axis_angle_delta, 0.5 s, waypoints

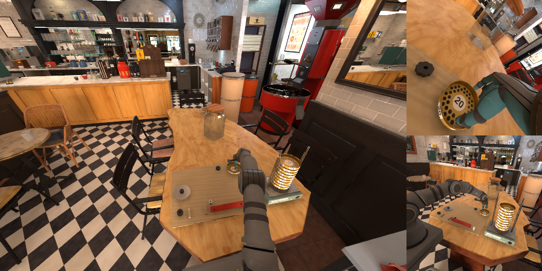R 668 -217 67, -1 0 -100, 97 -25 -1, 44, tips 13 1 104, 13 78 106, 5 37 63. Base. Camera 28 141 788, 81 -17 -56, -20 -98 0

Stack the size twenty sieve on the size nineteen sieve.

position: 1.1 0.1 -1.1; rotation: -0.59 -0.67 0.46 1.2; gripper: 4.4; thumb: 0.0 0.0 0.0; index: 0.0 0.0 0.0; middle: 0.0 0.0 -0.1
base: 0.0 0.0 0.0
